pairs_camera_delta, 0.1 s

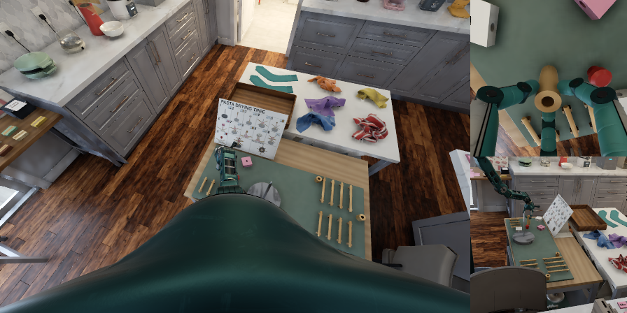R -60 52 999, 0 50 87, 35 81 -47, 27, tips 0 -22 153, 19 11 153, -19 11 153. Base. Head -2 60. Camera 984, 0 -50 -86

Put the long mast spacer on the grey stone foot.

position x=+0 y=-1 z=-2 grip=-15 thumb thumb_x=+0 thumb_y=+8 thumb_z=-3 index index_x=-10 index_y=-6 index_z=-5 middle middle_x=+10 middle_y=-7 middle_z=-5
